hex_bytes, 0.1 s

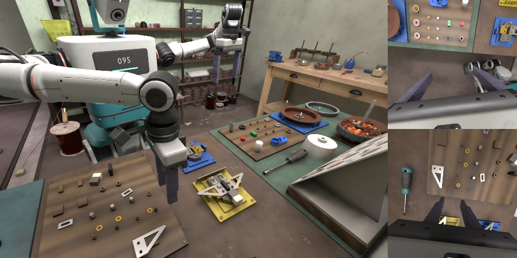R -58 367 308, 0 100 1, -48 0 88, 51. L 154 226 842, 0 100 0, -74 0 -68, 128. Base. Camera 444, 1 52 85, 100 -2 0

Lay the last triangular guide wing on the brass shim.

8E773A82B80080080099D800800800800800800000800800800
